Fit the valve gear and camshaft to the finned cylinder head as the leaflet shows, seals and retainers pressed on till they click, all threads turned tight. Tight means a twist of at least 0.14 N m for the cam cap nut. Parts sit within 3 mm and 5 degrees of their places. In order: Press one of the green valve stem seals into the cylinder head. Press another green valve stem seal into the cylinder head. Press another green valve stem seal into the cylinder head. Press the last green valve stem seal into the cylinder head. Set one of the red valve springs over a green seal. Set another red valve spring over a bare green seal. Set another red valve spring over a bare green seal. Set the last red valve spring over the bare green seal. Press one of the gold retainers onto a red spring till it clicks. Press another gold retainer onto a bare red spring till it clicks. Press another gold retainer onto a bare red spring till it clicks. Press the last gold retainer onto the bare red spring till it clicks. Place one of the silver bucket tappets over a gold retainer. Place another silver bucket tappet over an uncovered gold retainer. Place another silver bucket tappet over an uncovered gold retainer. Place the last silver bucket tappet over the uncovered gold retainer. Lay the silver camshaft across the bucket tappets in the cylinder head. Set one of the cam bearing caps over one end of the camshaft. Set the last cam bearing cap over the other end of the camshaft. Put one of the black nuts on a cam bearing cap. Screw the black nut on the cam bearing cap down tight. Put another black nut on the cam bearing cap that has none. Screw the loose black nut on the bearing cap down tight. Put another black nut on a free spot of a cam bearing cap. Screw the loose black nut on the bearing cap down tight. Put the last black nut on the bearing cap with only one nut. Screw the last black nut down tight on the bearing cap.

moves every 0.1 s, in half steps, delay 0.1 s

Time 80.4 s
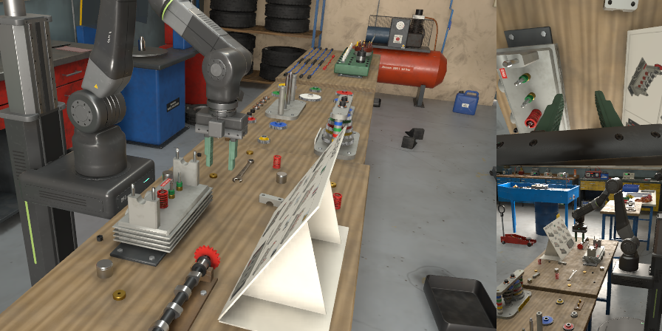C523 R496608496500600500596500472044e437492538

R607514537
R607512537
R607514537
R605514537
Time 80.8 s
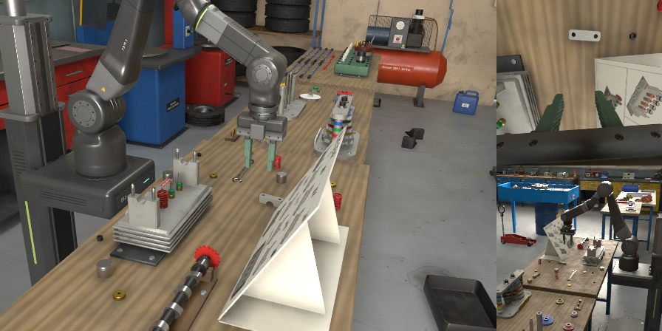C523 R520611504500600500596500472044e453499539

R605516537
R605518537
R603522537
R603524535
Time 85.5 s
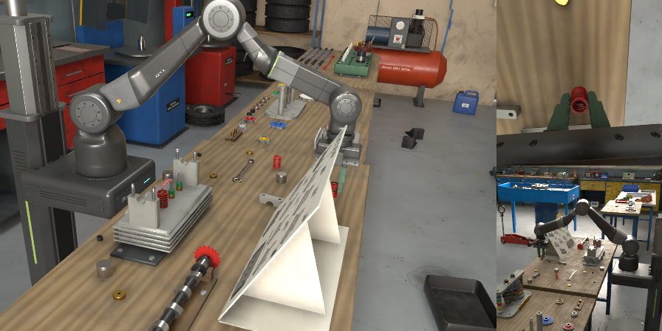C523 R563630519500600500596500472024e485525544

R393474475
R391474475
R391474475
R393474473
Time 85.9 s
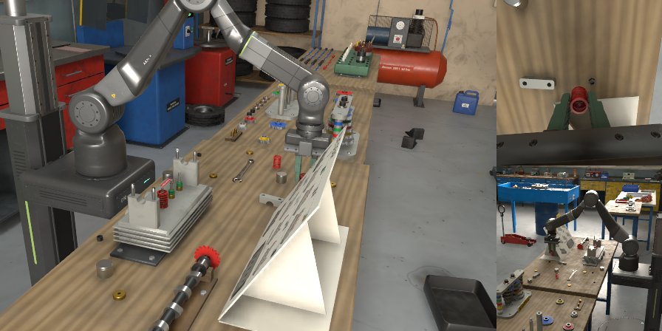C523 R538623513501600500596499472024e467508541

R393474475
R393476475
R391476475
R391474475
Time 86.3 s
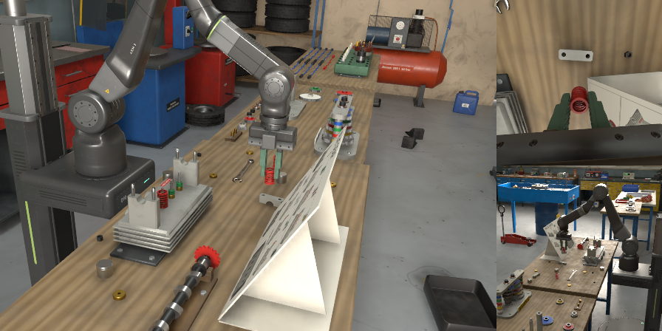C523 R516618508501600500596499472024e451498540

R393474475
R393474475
R393474475
R393474475
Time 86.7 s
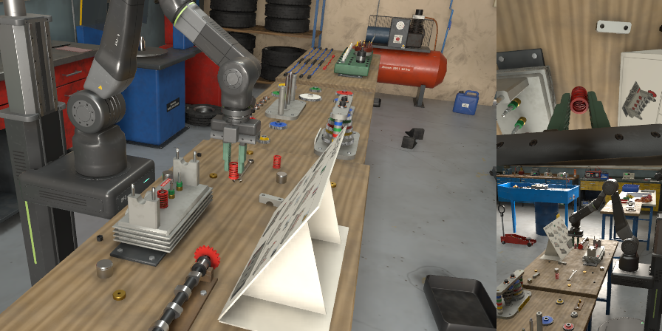C523 R496613503501600500596499472024e438492540

R393476475
R395476475
R401484477
R415494480
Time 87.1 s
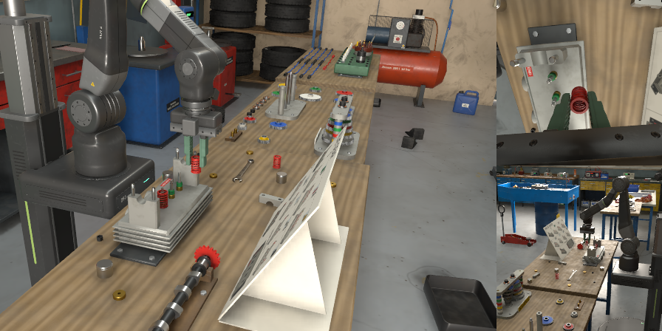C523 R471608497501600500596499472024e418487544

R448514488
R480528495
R498524498
hold
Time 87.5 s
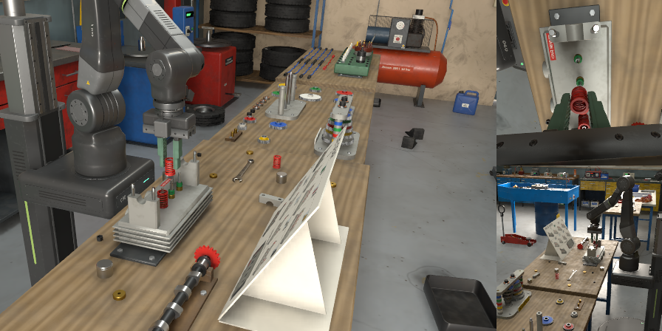C523 R461611495500600500596500472024e417487543

R500500502
hold
hold
hold
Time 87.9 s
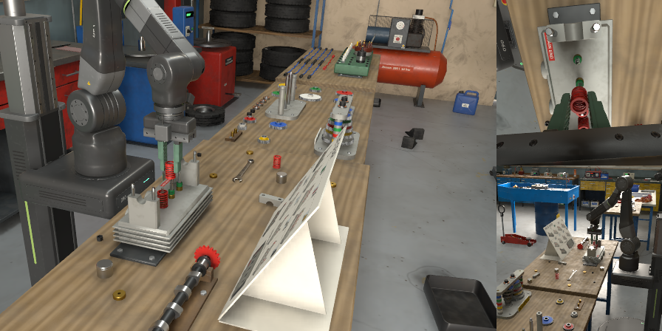C523 R461612495500600500596500472024e417487543

hold
R502500502
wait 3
R498512500
R500526500
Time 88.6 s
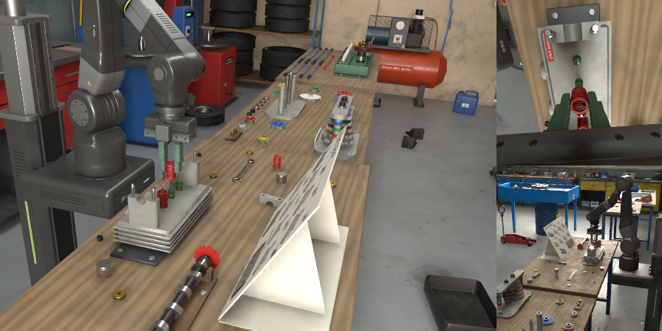C523 R462612495500600500596500472024e418487543

R500534500
R500532500
R498532502
R500530502
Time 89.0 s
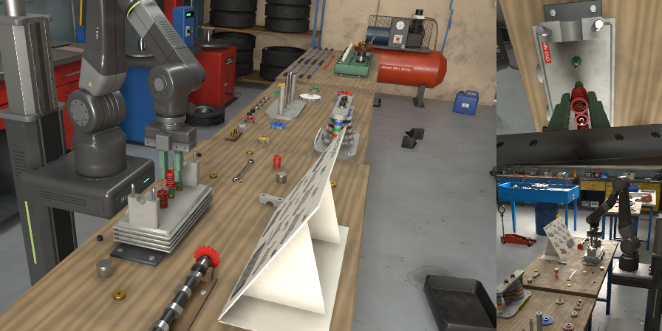C523 R462618495500600500596500472024e423488539

R500524502
R500518500
R498514500
R500512500
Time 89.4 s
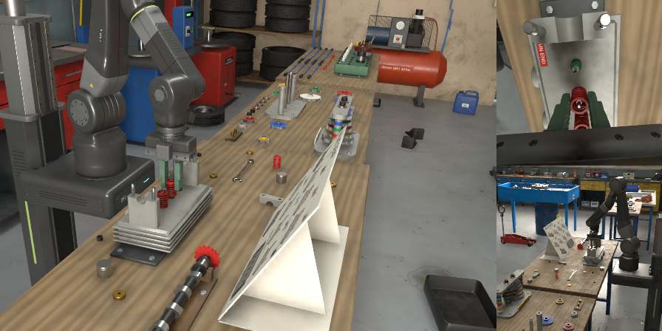C523 R462624495500600500596500472024e428490536

R500508502
hold
hold
R500500500
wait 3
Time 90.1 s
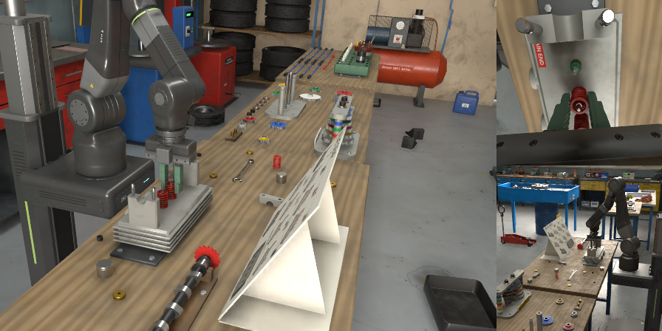C523 R462625495500600500596500472024e429490535

hold
hold
hold
hold
R500500500500500500512
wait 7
R498480502
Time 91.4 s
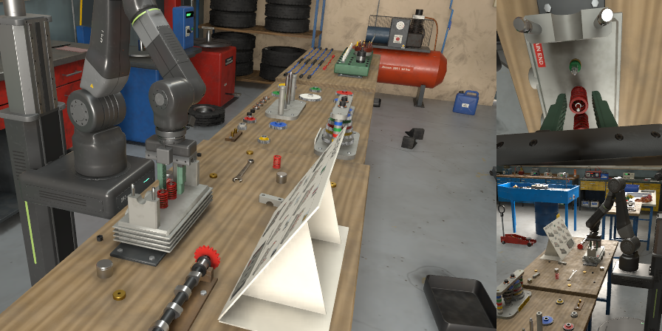C523 R462625495500600500596500472036e429490535

R498456504500500500508
R504428510
R515410520
R529410539
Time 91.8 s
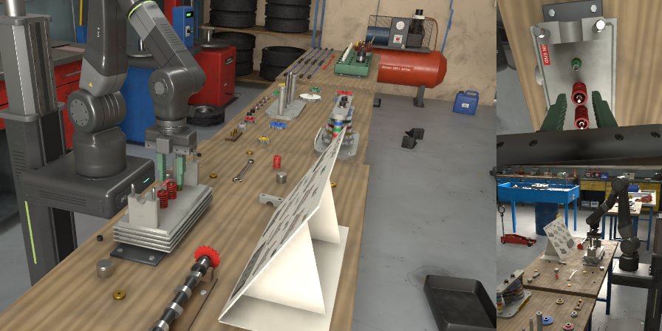C523 R462617496500600500596500472043e422488540

R546420559
R558436572
R562454580
R567484586
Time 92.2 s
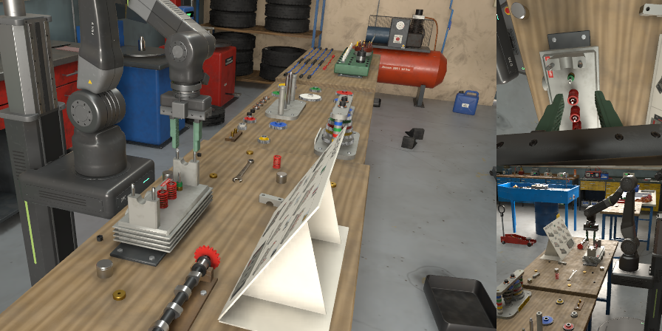C523 R471600507500600499596500472044e410486549

R571510588
R571528588
R571534588
R569536588
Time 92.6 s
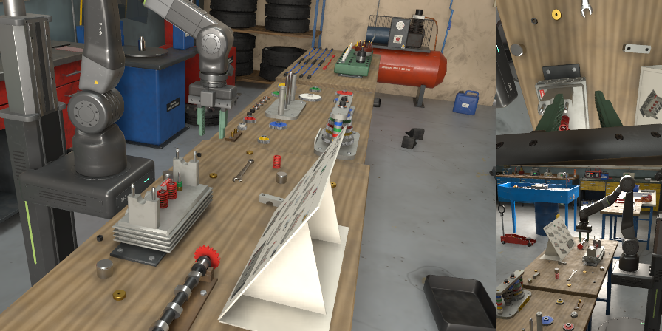C523 R485600525500600499596500472044e416486551

R569538588
R569538586
R571538586
R569538586
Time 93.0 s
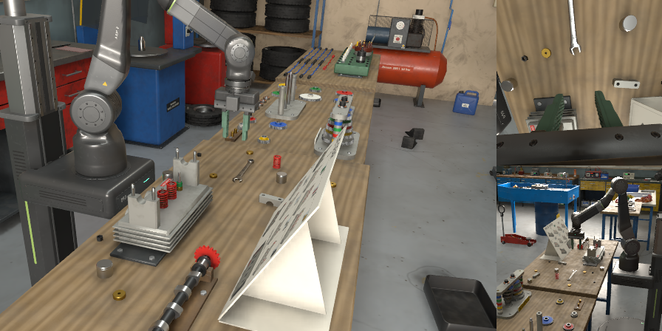C523 R500607543500600499596500472044e430489555

R569538586
R569538586
R569538586
R567538586
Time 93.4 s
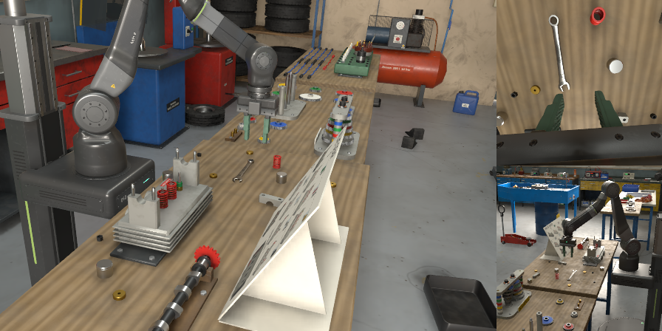C523 R515615561499600499596500472044e445495563

R566538584
R560540576
R550542565
R529542537
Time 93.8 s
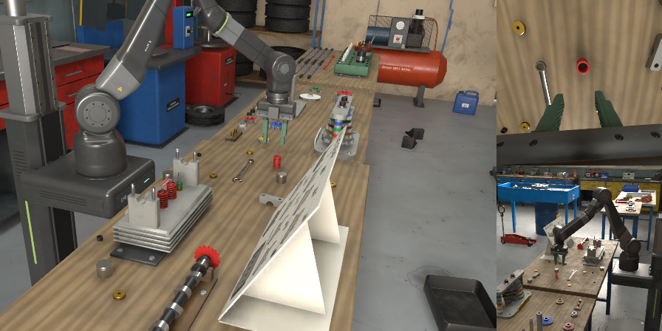C523 R529623579499600499596500472044e459504573

R508540514
R498524500
hold
hold
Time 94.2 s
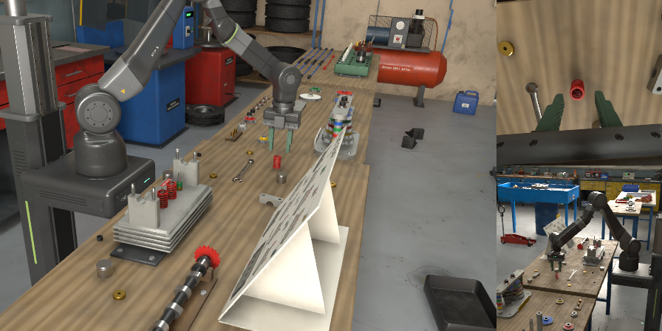C523 R533631584500600500596500472044e465509577

hold
hold
hold
R496498496
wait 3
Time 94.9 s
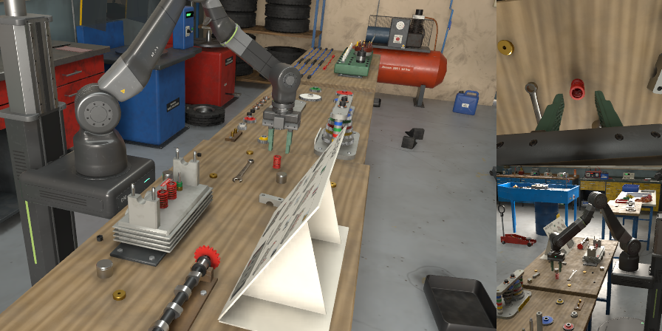C523 R533631584500600500596500472044e465509576

R494508500
R492520500
R494530498
R496532498
R496530498
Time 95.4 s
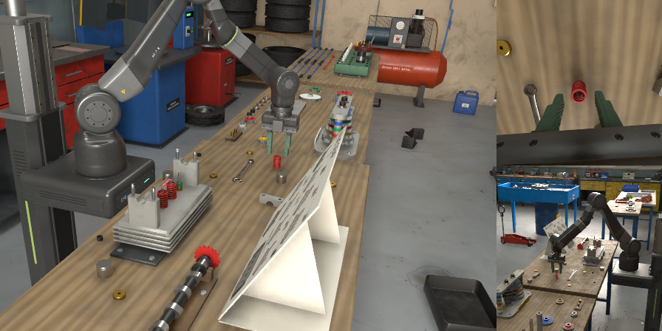C523 R532635584500600500596500472044e467510577

R498524500
R498514498
hold
hold
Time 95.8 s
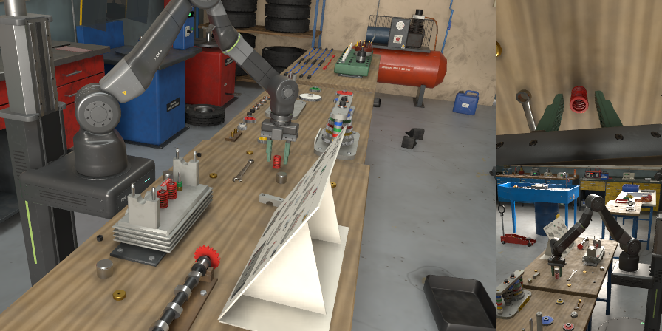C523 R532640584500600500596500472044e470513578

R498496500500500498460
R498498500500500500460
R498498500500500500460
hold
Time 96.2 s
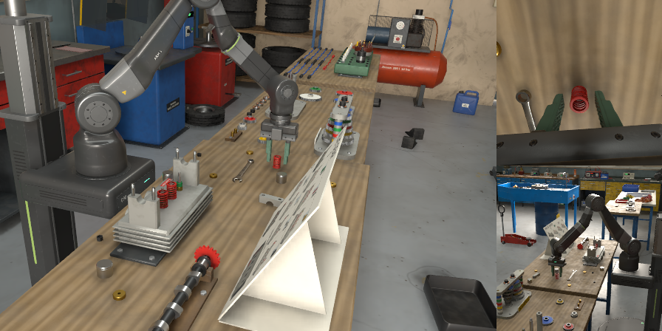C523 R532640584500600500596500472044e469513578

R498498498500500500473
hold
hold
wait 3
R496478498
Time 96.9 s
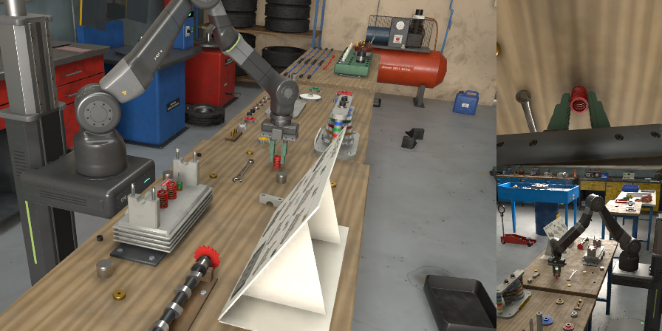C523 R532640584500600500596500472024e470513578

R494458496
R483438482
R469432465
R452436443
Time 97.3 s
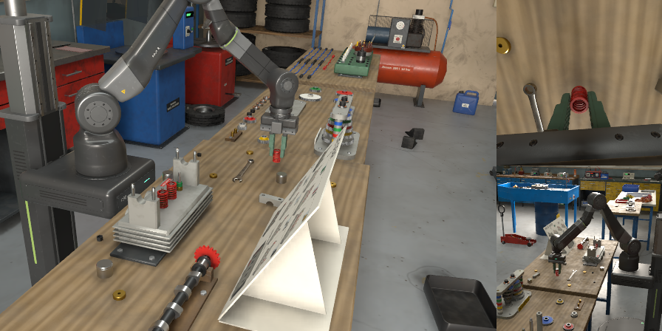C523 R531633583500600500596500472024e465509576

R438450430
R434458424500500500500
R434458424
R432458422
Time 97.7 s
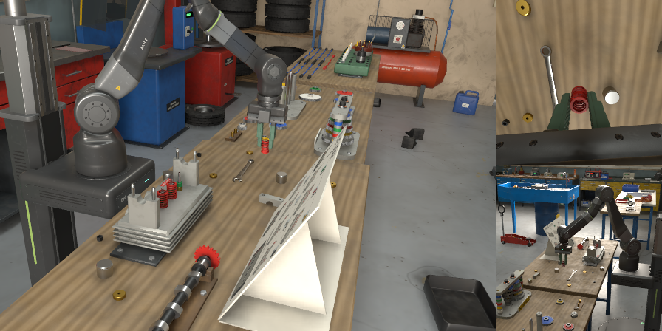C523 R518620567500600500596500472024e448497565

R432458422
R434458422
R434458424
R432458424
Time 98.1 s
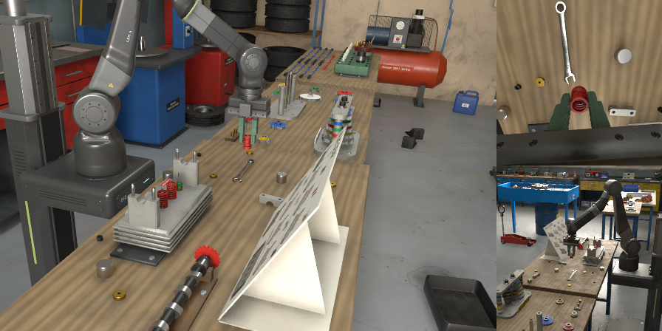C523 R503612551500600500596500472024e433490557

R434458424
R434458422
R434458422
R434460424
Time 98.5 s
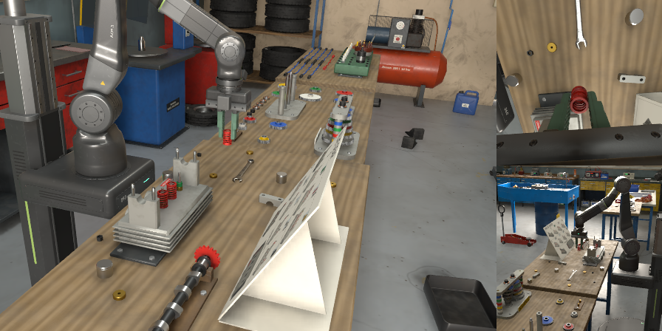C523 R489603535501600500596500472024e417486552

R434462424
R434466422
R434474420
R438504426
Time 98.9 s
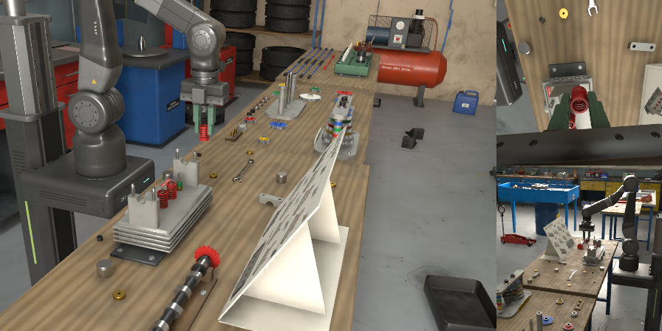C523 R475595518501600501596499472024e405485552

R446536436
R465560455
R481566475
R492560490
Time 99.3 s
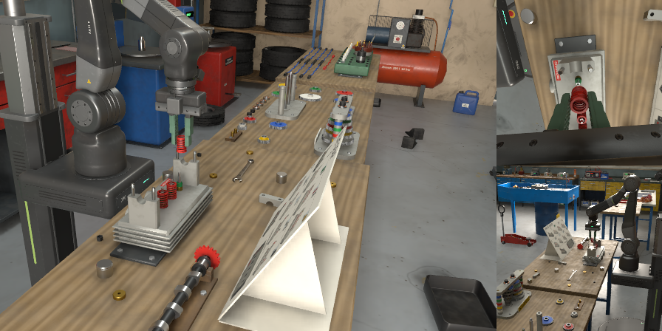C523 R465602507501600501596500472024e407485550

R498544498
R500524500
hold
hold
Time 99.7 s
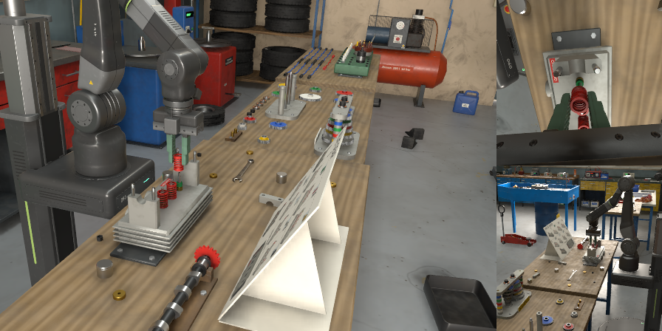C523 R464611506500600500596500472024e415486547

hold
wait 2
R502500502
hold
hold
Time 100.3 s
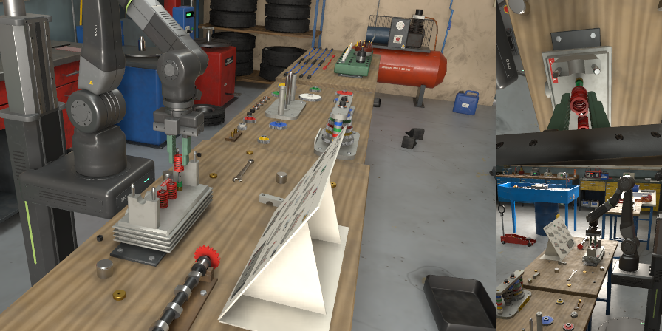C523 R465612506500600500596500472024e415486547

hold
R500512502
R500526502
R500532500
R498532500
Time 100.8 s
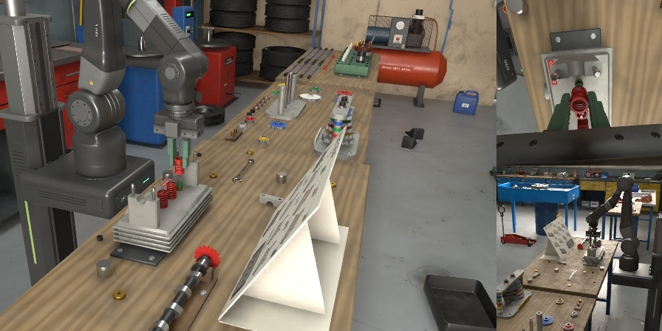C523 R465614506500600500596500472024e418487546

R498534500
R500532500
R500524502
R498516502
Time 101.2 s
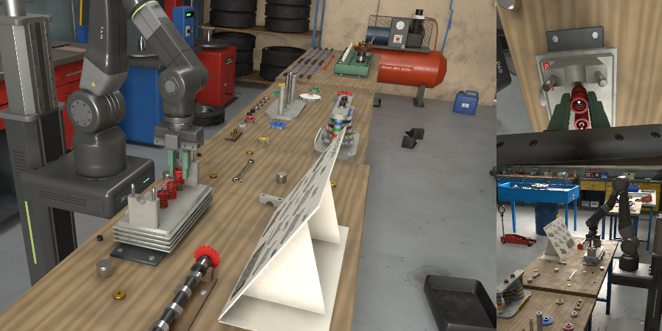C523 R465622506500600500596500472024e425488542

R498514500
R498514500
R500508500
hold
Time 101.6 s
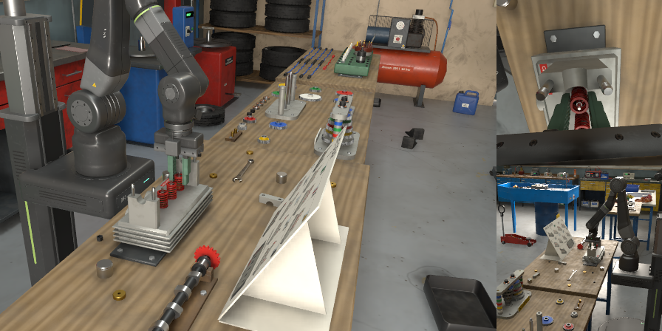C523 R465625506500600500596500472024e428489541

hold
R500500502500500500512
hold
hold
hold
